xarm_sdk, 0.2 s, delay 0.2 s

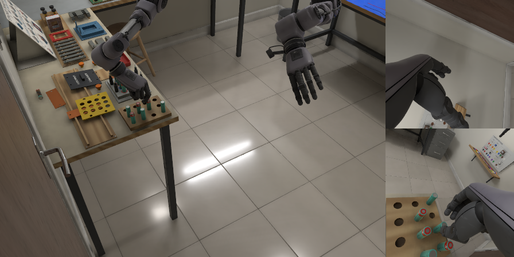R 408 -273 915, -1 1 -100, -9 100 1, 21, tips 15 29 124, 22 65 125, 5 65 125, -11 40 66, -27 38 59. L 481 332 1127, 34 53 -78, -92 2 -39, 96, tips 15 12 123, 26 -105 124, 5 -106 125, -16 -106 122, -40 -102 103. Base. Camera 1366 306 1778, -68 -25 -69, -33 94 -2
right.set_servo_cartesian([408.0, -273.0, 914.5, 179.5, -0.5, -174.9])
right.set_gripper_position(190)
right.move_thumb(15.0, 28.6, 124.3)
right.move_index(22.1, 65.2, 125.5)
right.move_middle(5.0, 64.9, 125.0)
right.move_ring(-11.3, 39.9, 66.1)
right.move_little(-27.1, 38.0, 59.2)
left.set_servo_cartesian([480.7, 332.5, 1126.5, -153.5, 29.7, -77.5])
left.set_gripper_position(850)
left.move_thumb(15.0, 12.0, 123.1)
left.move_index(25.9, -105.4, 124.4)
left.move_middle(5.0, -106.2, 125.3)
left.move_ring(-16.1, -106.3, 121.7)
left.move_little(-39.7, -102.0, 103.2)
base.move(0.0, 0.0, 0.0)

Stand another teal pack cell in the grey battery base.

right.set_servo_cartesian([418.3, -263.6, 901.0, 179.8, 0.0, -174.9])
right.set_gripper_position(192)
right.move_thumb(14.9, 28.3, 124.3)
right.move_index(21.7, 64.7, 125.4)
right.move_middle(5.0, 64.6, 125.0)
right.move_ring(-11.3, 39.9, 66.2)
right.move_little(-27.3, 38.3, 58.6)
left.set_servo_cartesian([480.5, 332.4, 1126.4, -153.6, 29.6, -77.5])
base.move(0.1, 0.1, 0.0)
